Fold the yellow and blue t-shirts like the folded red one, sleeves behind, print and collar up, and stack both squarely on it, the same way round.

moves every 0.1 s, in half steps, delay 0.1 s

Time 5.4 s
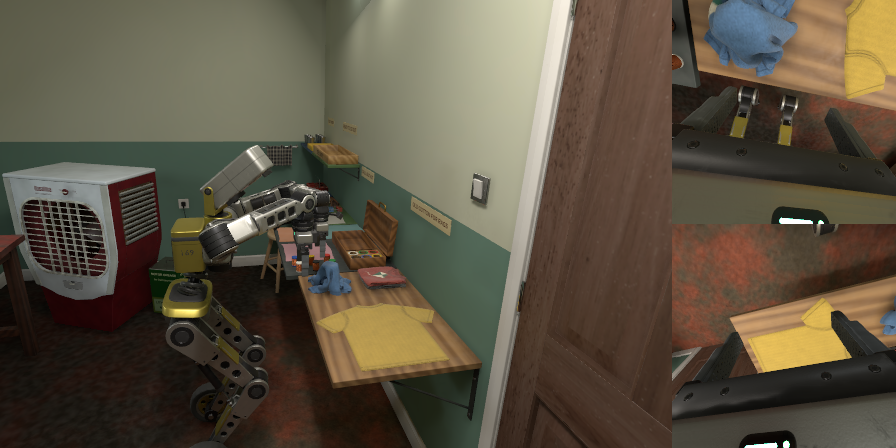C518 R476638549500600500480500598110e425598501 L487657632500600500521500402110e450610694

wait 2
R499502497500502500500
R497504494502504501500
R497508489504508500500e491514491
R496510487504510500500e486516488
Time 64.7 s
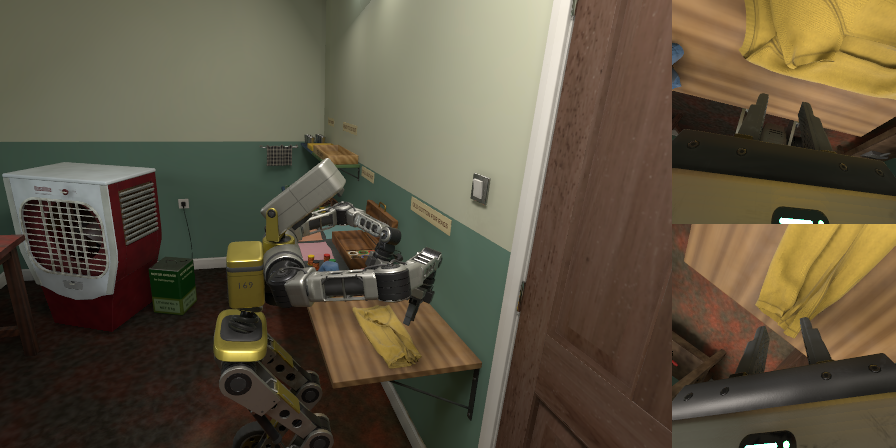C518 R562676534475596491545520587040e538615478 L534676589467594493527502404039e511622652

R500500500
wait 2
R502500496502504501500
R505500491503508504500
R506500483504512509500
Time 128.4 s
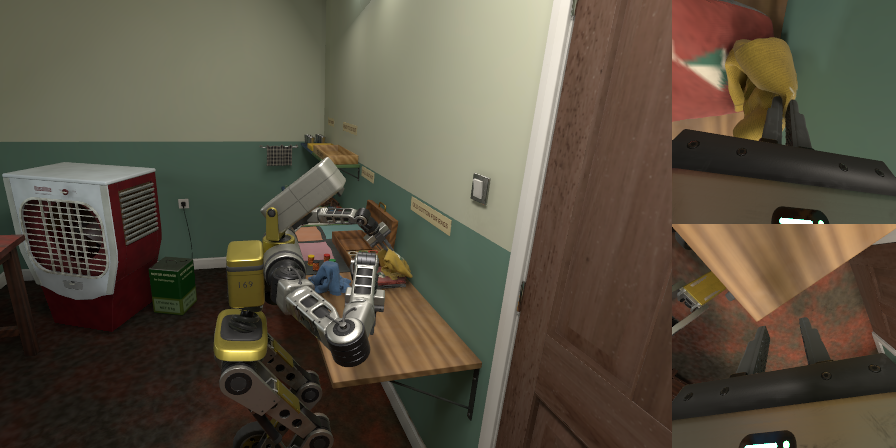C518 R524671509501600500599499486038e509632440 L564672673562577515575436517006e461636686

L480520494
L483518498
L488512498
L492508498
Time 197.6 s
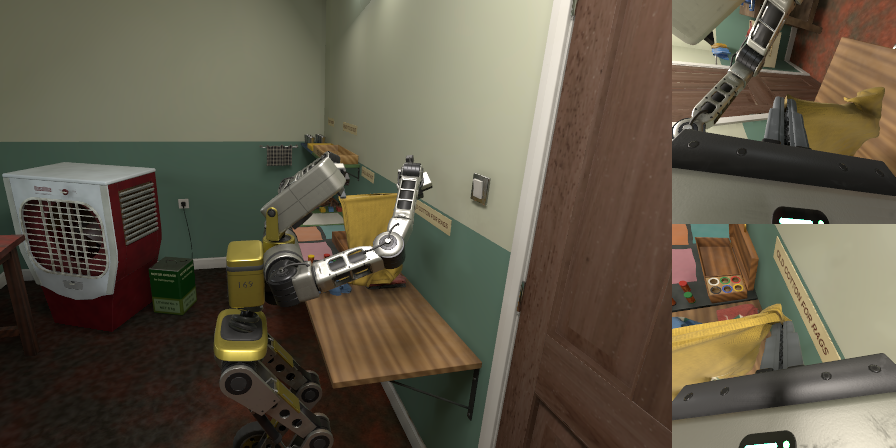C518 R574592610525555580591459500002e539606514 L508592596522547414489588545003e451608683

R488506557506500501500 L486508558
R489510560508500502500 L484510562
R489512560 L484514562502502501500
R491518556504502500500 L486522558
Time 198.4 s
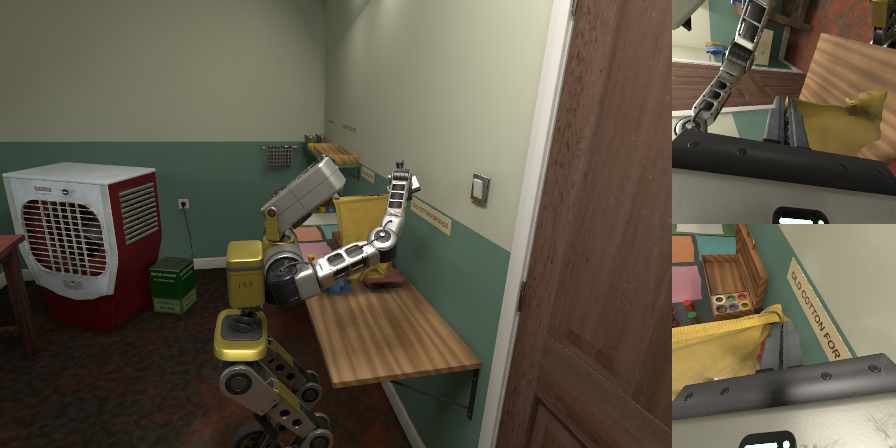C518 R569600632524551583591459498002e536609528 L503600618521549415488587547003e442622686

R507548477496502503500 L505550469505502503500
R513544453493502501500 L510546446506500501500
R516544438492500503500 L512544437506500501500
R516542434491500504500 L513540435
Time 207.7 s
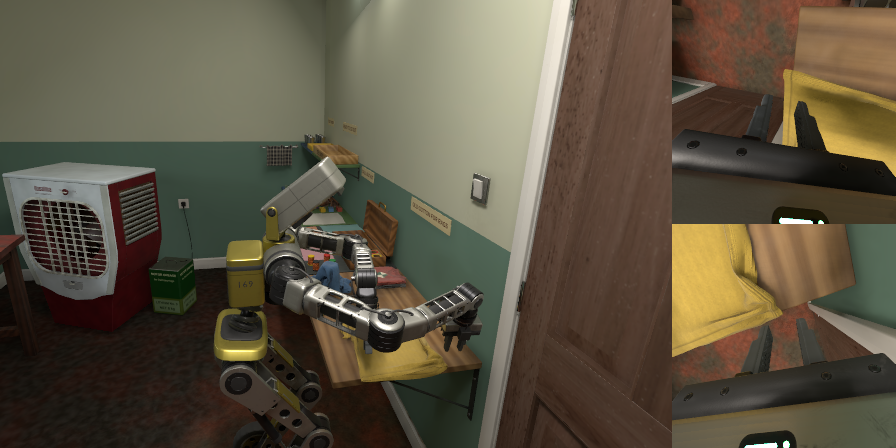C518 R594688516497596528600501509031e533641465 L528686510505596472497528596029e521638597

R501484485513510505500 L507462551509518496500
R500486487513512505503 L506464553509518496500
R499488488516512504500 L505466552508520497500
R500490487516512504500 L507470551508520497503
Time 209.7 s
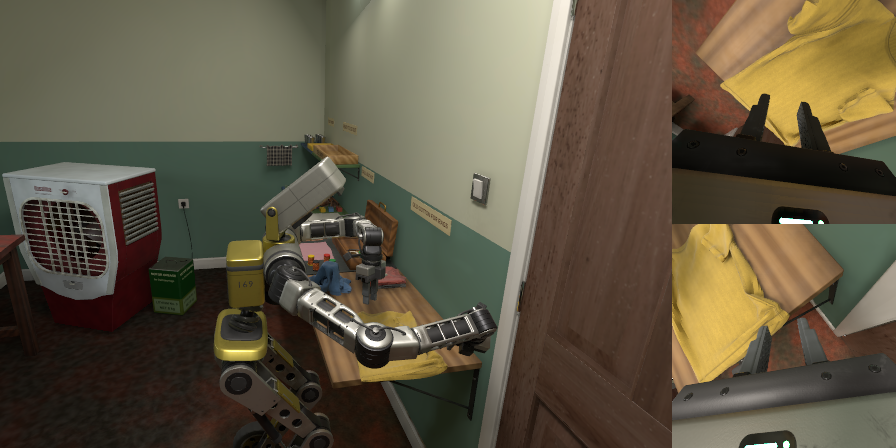C518 R594683509497578562597518482034e525645456 L531667549500599489561509578036e522627625

R498506495514512507500 L502490553505532498500
R500506496514512507500 L501492550505534498500
R498506495514510507500 L502492548507534499500
R498506495514510507500 L503492547507534499500e490484528
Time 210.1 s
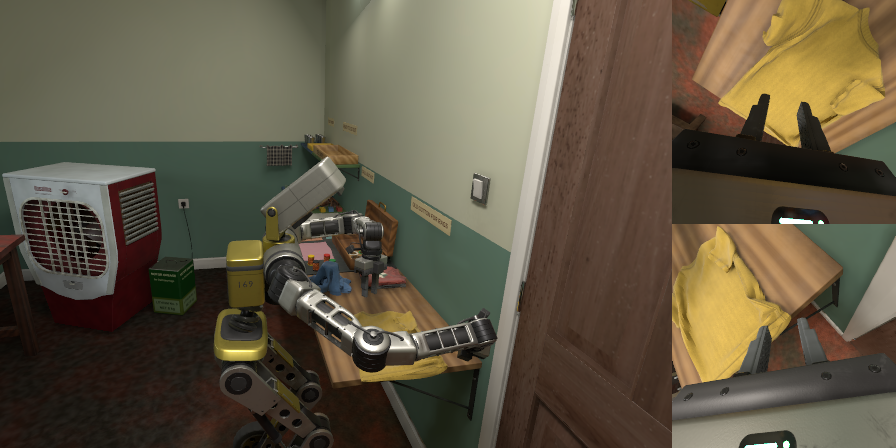C518 R593685508499571570594525476034e523647454 L532665560499600493579505561036e519626634

R500506496512512506500 L503494542505534498500e488474528
R499506497512512506500 L503496538505534498500
R498506499514510507500 L504496531507534499500
R498506499514510507500 L503498524507534499500e493486514
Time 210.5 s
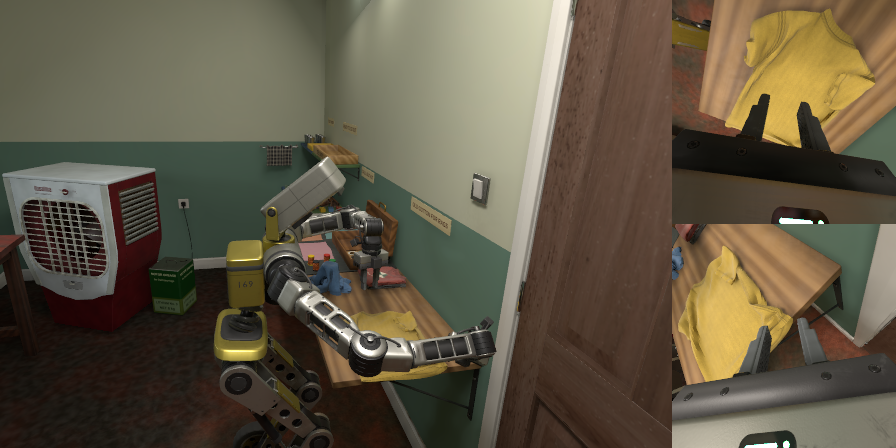C518 R593686507501565576591532472034e521649453 L532663568499600497591502542036e517623638

R499506497512510506500 L504498518503534499500e491476513
R498504499511508506500 L502498514500536500500e493488514
R498506499511506506500 L502500510499538502500e496502512
R498506499511504506500 L504502509498538504500e498508508
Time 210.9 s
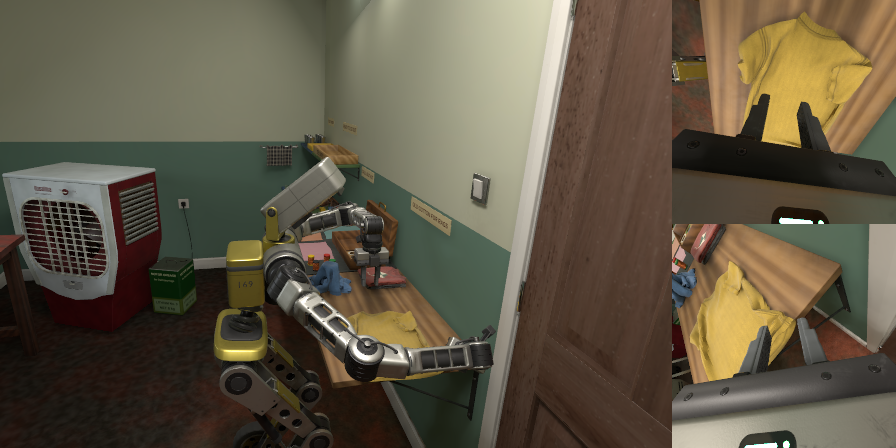C518 R593687507504557582587539469034e519651452 L533663572499600500599501516036e516620641

R498506499509502505500 L504500509496538503500
R497506501509504505500 L503500508496538503500
R496508500511504506500 L501500507496538503500
R496506498511504506500 L502500505497538505500
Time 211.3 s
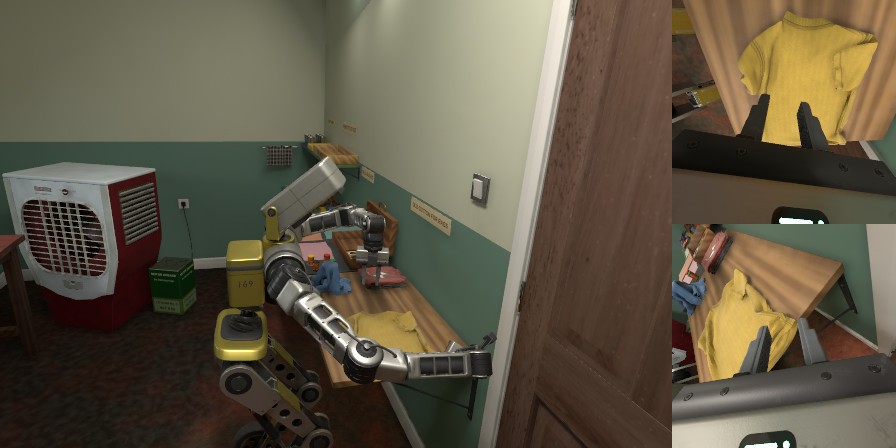C518 R592688506504552586584544469034e519653452 L534663574497600498599502488036e515622643

R498506499509504505500 L503500506498538504500
R498506499509504505500 L503500506496538503500
R498506499511504506500 L501500507496538503500e495486506
R498508499511504506500 L501500507496538503500
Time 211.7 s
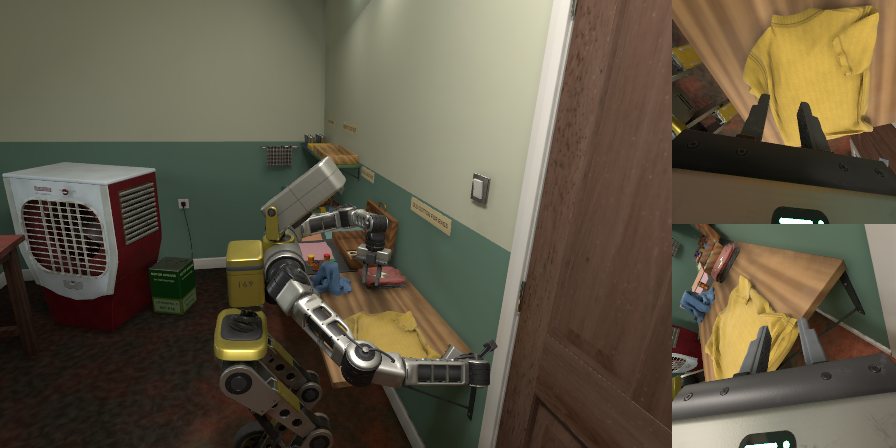C518 R592690506505544590581550470034e518656452 L534663576493600497590505457036e515622644

R497508501511504506500 L502498505496538503500
R497506501509504505500 L501500503495538504500
R498508499509504505500 L501500503496536503500
R500508500509504505500 L501500503498536504500
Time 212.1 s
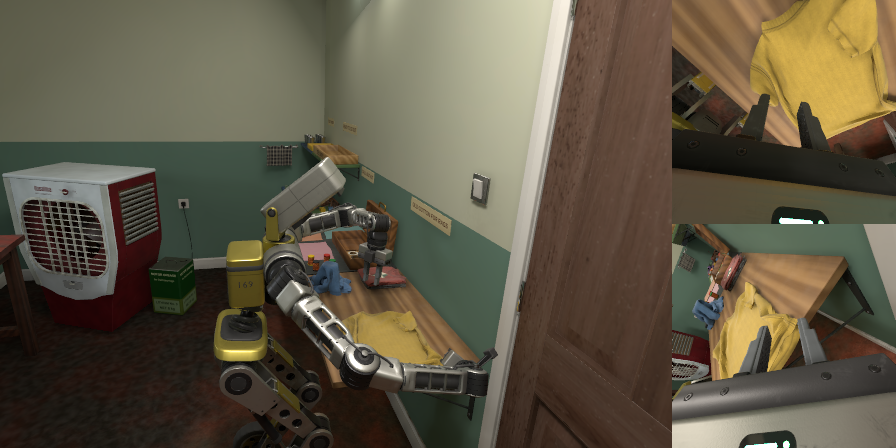C518 R591691506506538592578555472034e517657452 L535663577491599496576505435036e515623645

R499506502509502505500 L499502502498534504500e501498498
R497506501509502505500 L500502500496530503500e499484497
R498504499 L500500500497522501500
R500504500504502502500 L500498500500514500500e498486499
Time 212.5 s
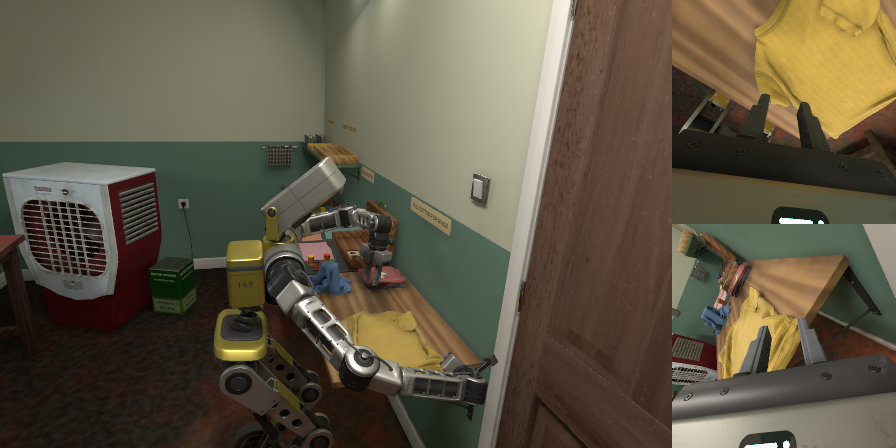C518 R591692506507532594576560474034e517659453 L535663577488599497557505418036e515622644

hold
L500500500
hold
hold
L493506496500504500500
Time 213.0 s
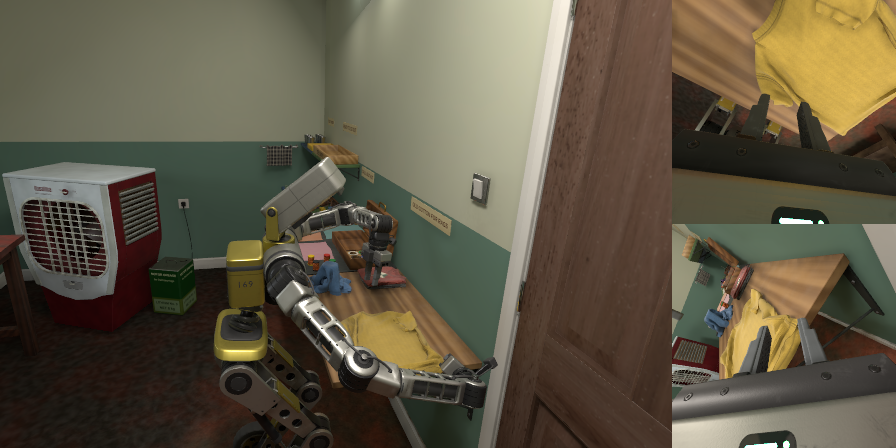C518 R591693506507531595575561474034e517660453 L534663577487599498552505415036e515620644

L486516493499506497500
L475528487500510496500
L466536483500514496503
L457544478499520493500
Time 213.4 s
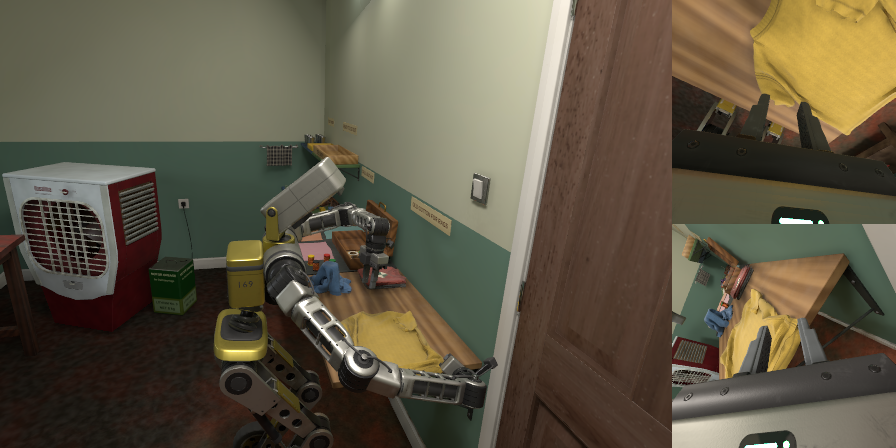C518 R591693506507531595575561474034e517660453 L532666575489599498548504413036e515622644

L450550474499522493500
L448552473499522493500
L450552474499522493500
L454546476499520493500
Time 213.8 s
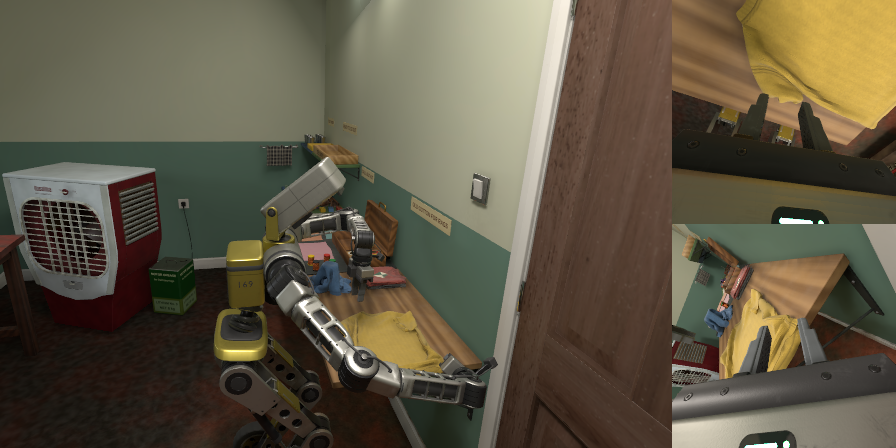C518 R591693506507531595575561474034e517660453 L522677570494600499534501406039e516626642

L461540480501516494500
L472530484500512496500
L480520490499508497500
L489510494
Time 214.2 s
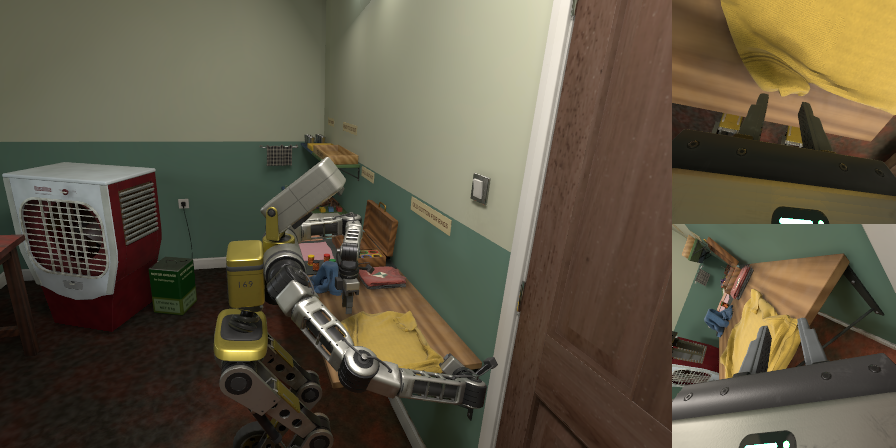C518 R591693506507531595575561474034e517660453 L513686565499600500522500402039e518631637

hold
L500500500500500500500
hold
L502498501
R499500502499498497500 L512500504
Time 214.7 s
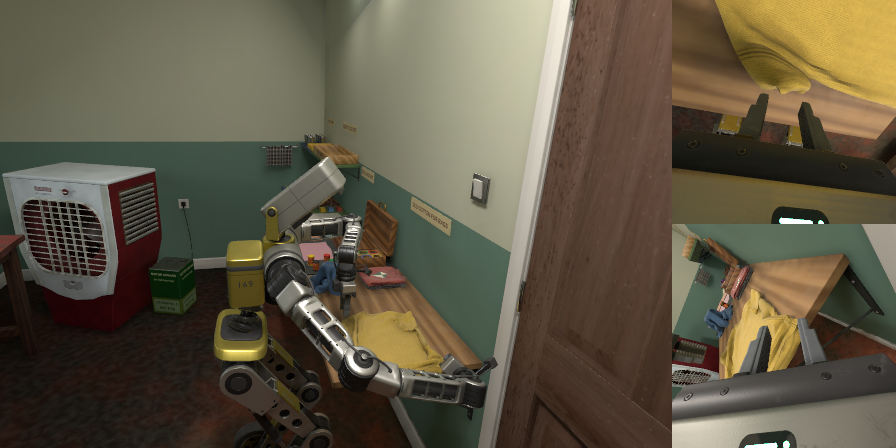C518 R591693506507531595575561474034e517660453 L512687565500600500521500402039e518631637

R499502506501496494500 L521500507500498500500
R498504512501494489500 L535500511500496500500
R498508517501492485500 L549500514500494500500
R499508520501490480500 L561502518500494500500
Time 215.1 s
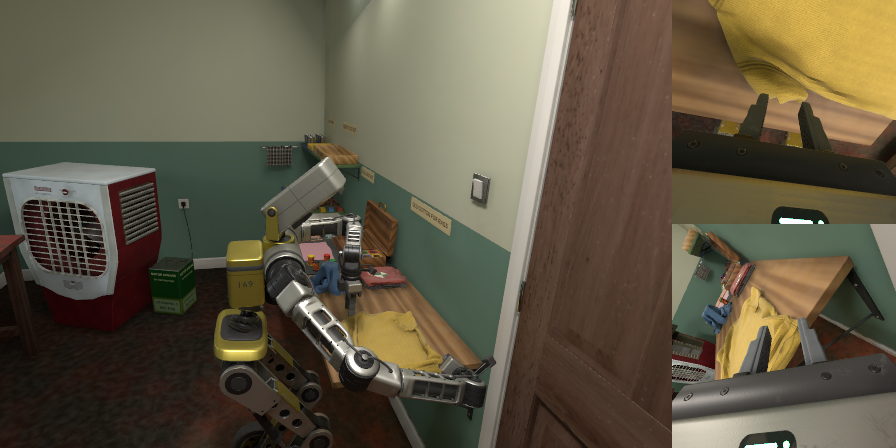C518 R591694508506530595581555478034e517661454 L519687567499600500523500403039e518631640

R498508521502488479500 L566502521500494500500
R496508521502486479500 L566502521501494498500
R496510521503486477500 L567502519501492498500
R499508520503488477500 L567502519500492500500
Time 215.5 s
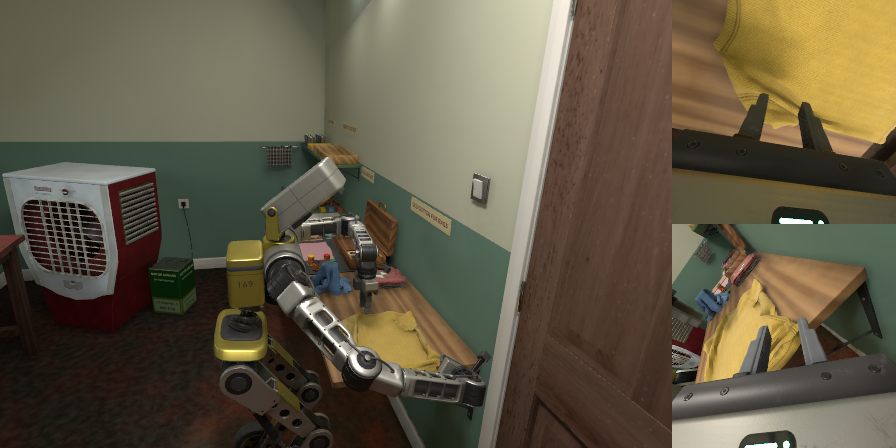C518 R590696513501528596590541487034e519663458 L533687572500600500528500404039e517631642

R496508521502488479500 L564502520500492500497
R497508519502488479500 L562502519501492498500
R498508517502488479500 L562504516501494498500
R500506518 L564512515501496498500
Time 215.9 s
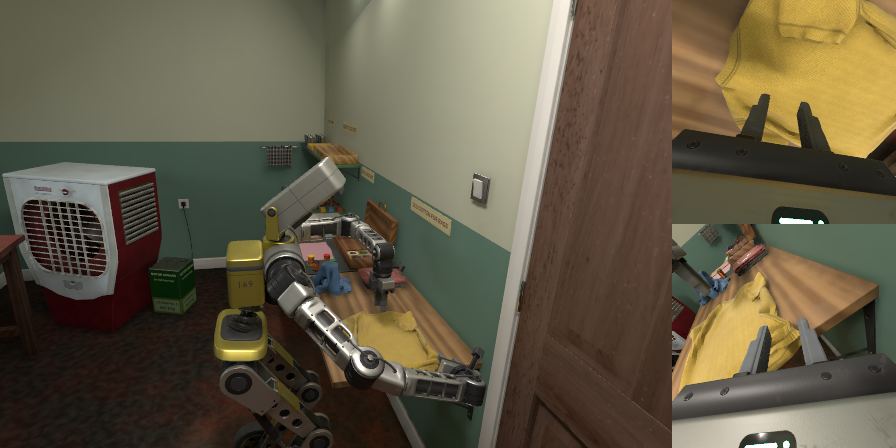C518 R590697517497526596597525496034e521665462 L547688575500600500533500406036e517632641

R500506518500498496500 L568518517500496500500
R500508518 L566526516500496500500
R499508515 L560532515499496497500
R499510511 L542536510
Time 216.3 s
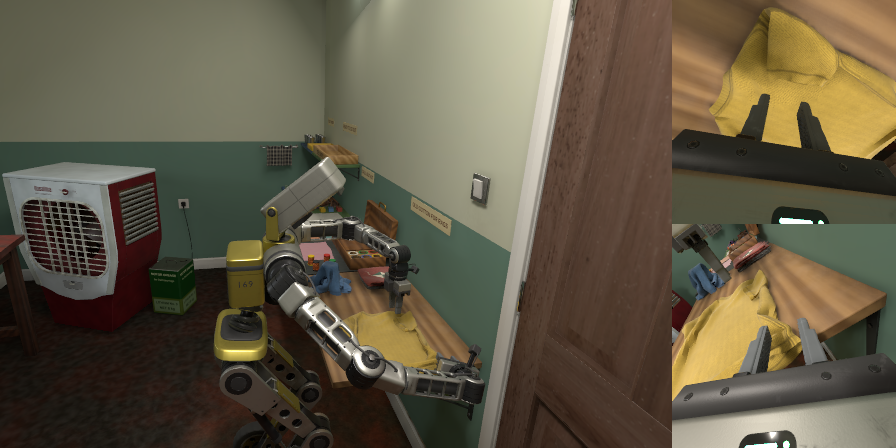C518 R590699520496526596597523497034e522666463 L560692579499600500536500407036e518633638

R498512508 L524538506501498498500
R499516506 L510536503
R501518503 L504534502
R499514502 L500526500
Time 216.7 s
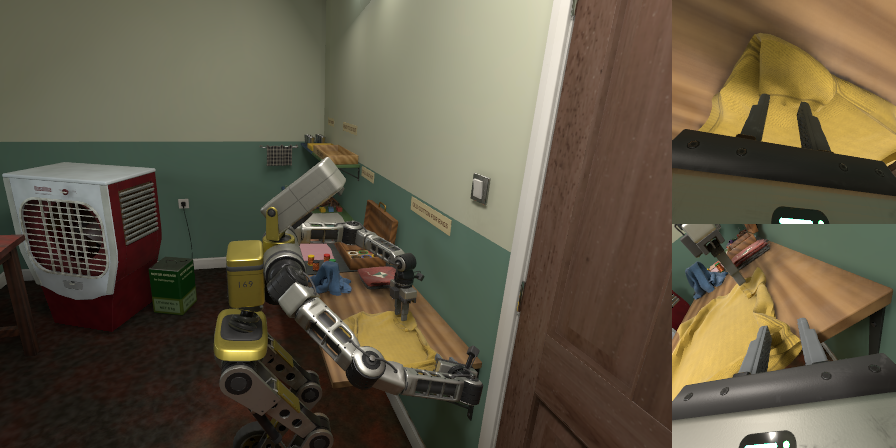C518 R589702522497526596597524497034e522667464 L564700580500600500537500407036e519637635

R499510502 L498518499
R500506500 L500508500
R500502500500500500497
hold
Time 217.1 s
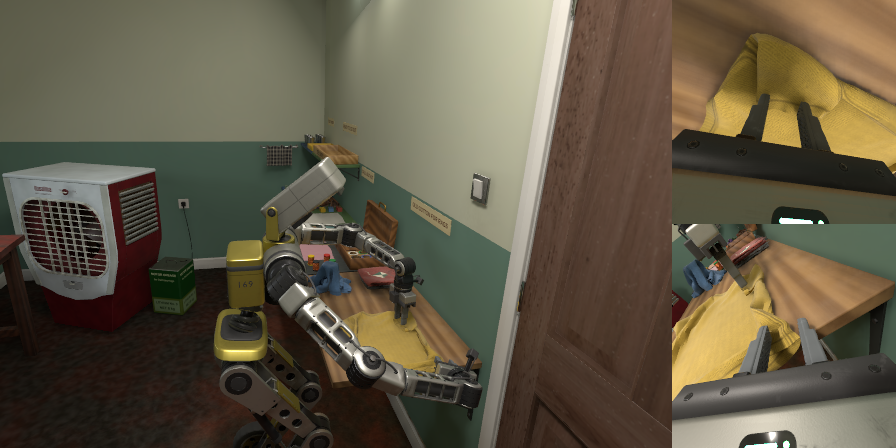C518 R589704522497526596597524497034e522668465 L564703580500600501537500407036e519640635

hold
R501500498
hold
hold
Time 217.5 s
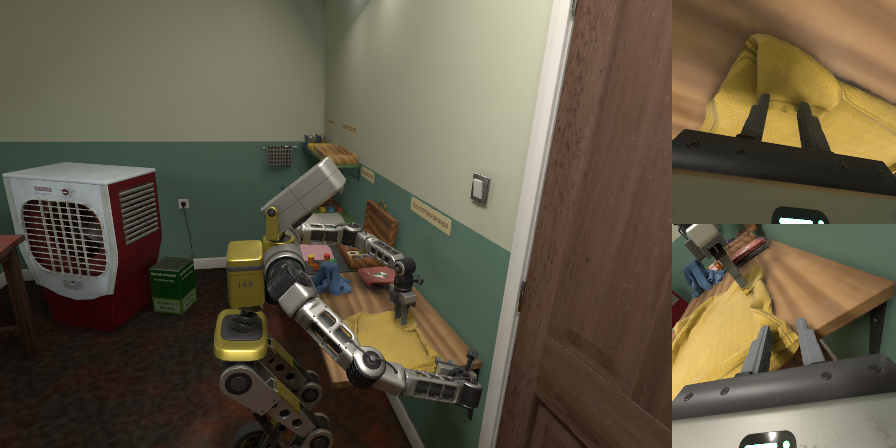C518 R589703522497526596597524497031e522668465 L564703580500600500537500407036e519640635

hold
R500502500501498489500
R499504502502496479500
R497506501501494476500
R497506501500494478500
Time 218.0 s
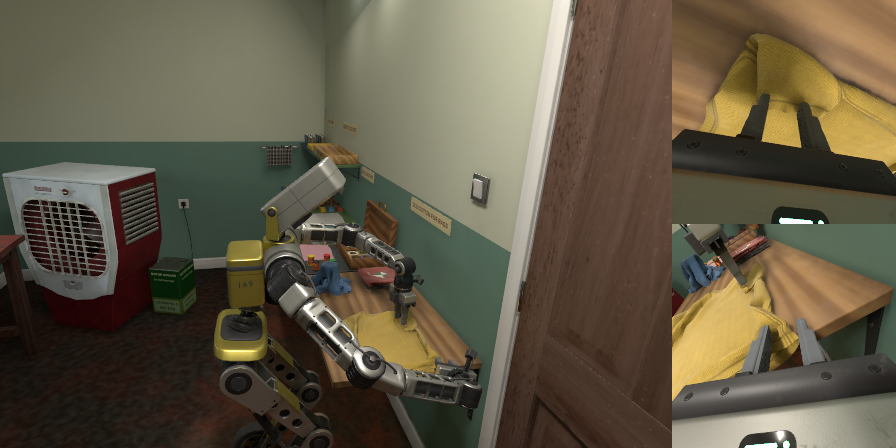C518 R589704522497526597599516499031e522668465 L564703580500600500537500407036e519640635

R498504499501496485500
R500502500
hold
R500500500499500502490
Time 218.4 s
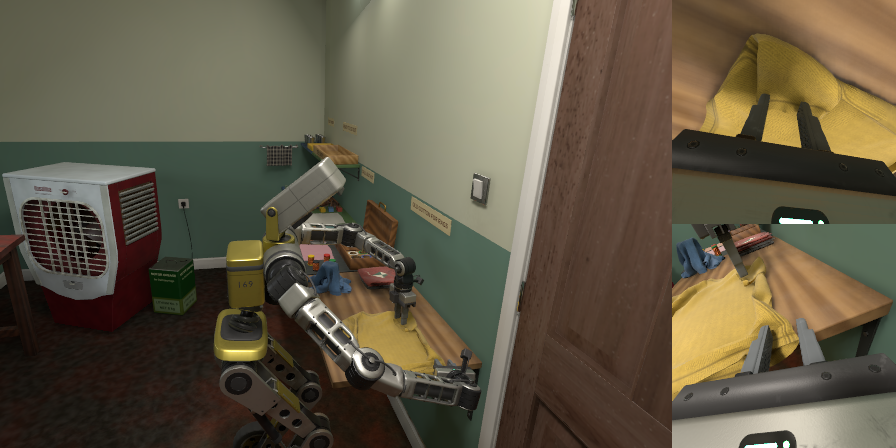C518 R589705522497525597600505502031e522669466 L564703580500600500537500407036e519640635

R500500500499500502489
R500500500500500500497
hold
R500500500
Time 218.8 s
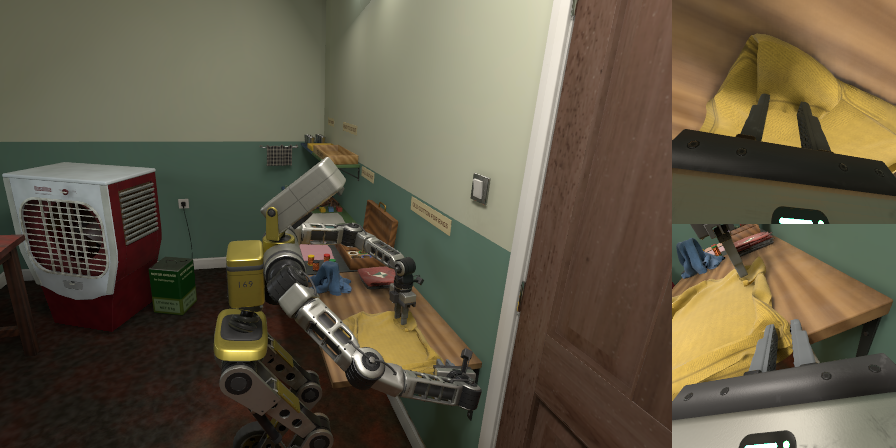C518 R589705522497526597600505502018e522669466 L564703580500600500537500407036e519640635

R500500500500500500491
hold
R500500500500500500497
hold
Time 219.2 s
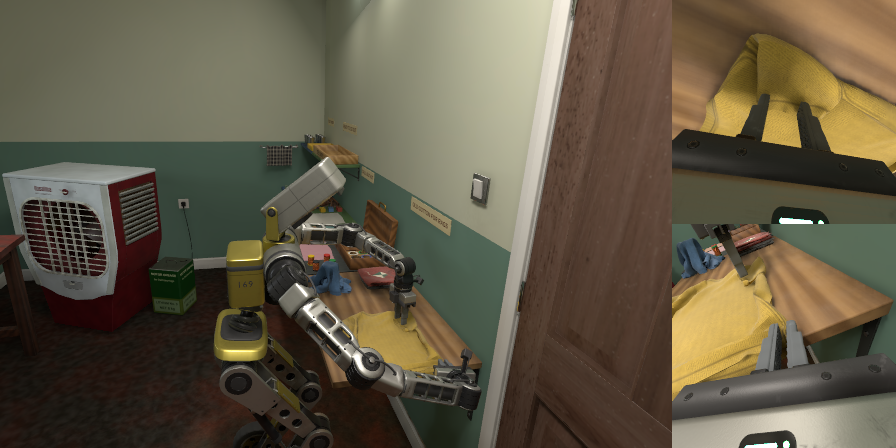C518 R589705522497526597600505502009e522669466 L564703580500600500537500407036e519640635

R500500500500500500506
hold
hold
hold
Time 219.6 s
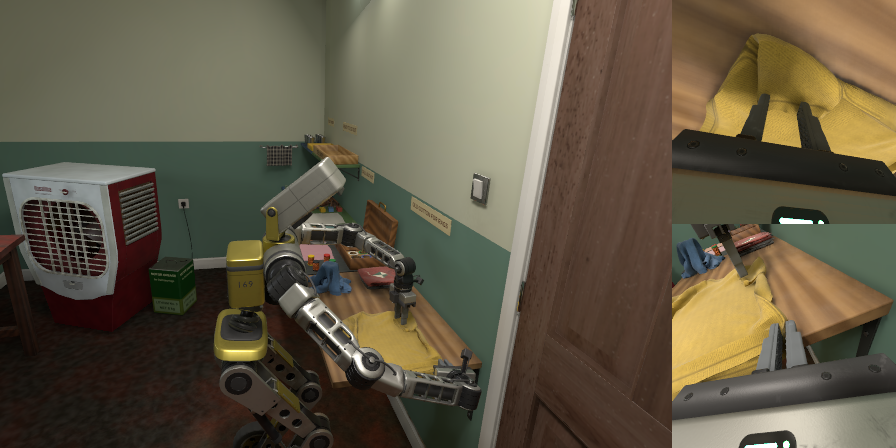C518 R589705522497526597600505502007e522669466 L564703580500600500537500407036e519640635

R500500500500500500495
hold
hold
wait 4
L499506497
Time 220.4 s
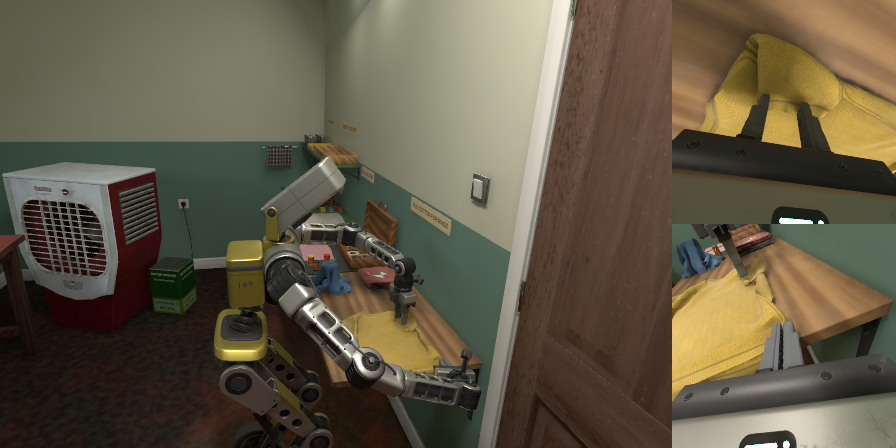C518 R589705522497526597600505502002e522669466 L564703580500600500537500407036e519640635

L500514496
L500516496
L499506497
L498498499
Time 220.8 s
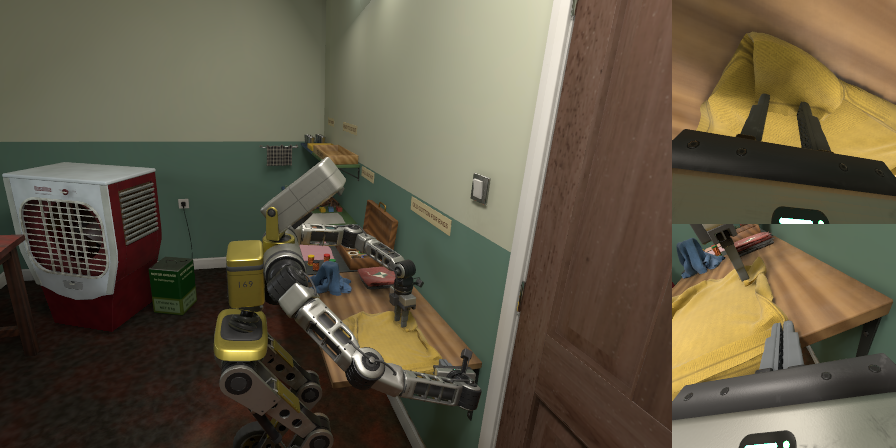C518 R589705522497526597600505502002e522669466 L564706579500600501537500407036e519641634

L500498500
L500502500
L500504500
L500504500
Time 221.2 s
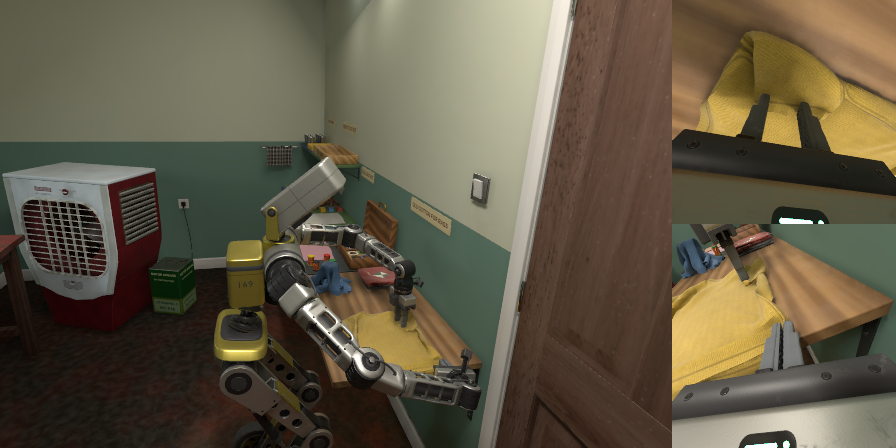C518 R589705522497526597600505502002e522669466 L564706579500600500537500407036e519641634

L500504500
L500504500500500500494
L500504500
L500504500
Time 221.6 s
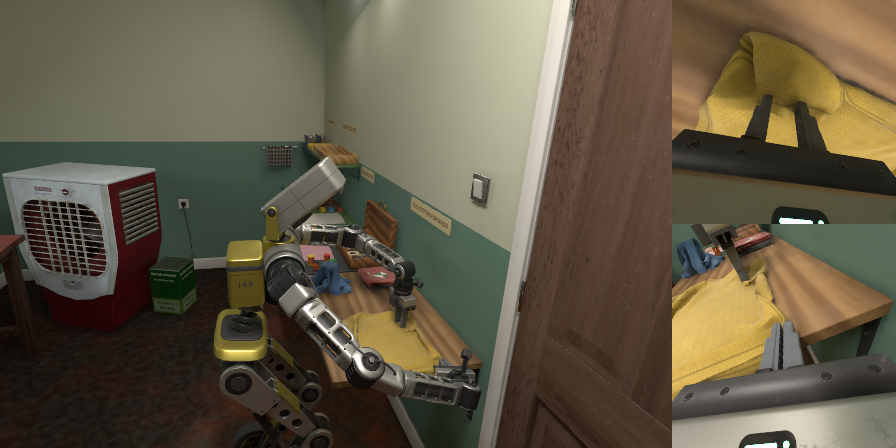C518 R589705522497526597600505502002e522669466 L564706579500600500537500407030e519641634

L500504500
L500504500500500500496
hold
hold
